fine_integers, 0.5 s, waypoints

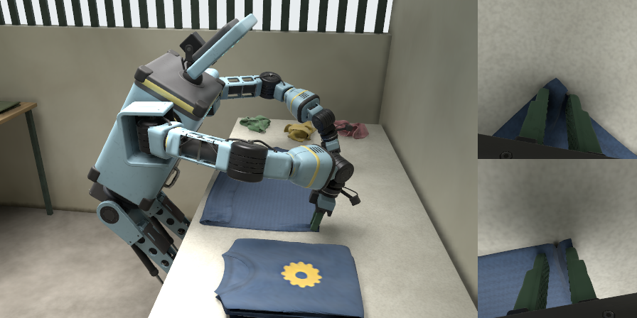R 567 -235 816, -25 0 -97, 1 -100 0, 20. L 683 243 817, 41 2 -91, 1 -100 -2, 20. Base. Camera 489 -1359 1540, -13 90 -41, 99 15 0
56738,-23469,81632,31150,78,-3988,2024,68272,24278,81748,-30514,-30,-6574,2030,0,0,0

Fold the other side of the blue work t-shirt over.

56827,-23365,81531,31173,48,-3862,839,68256,24309,81656,-30496,-151,-6447,839,-12,0,0
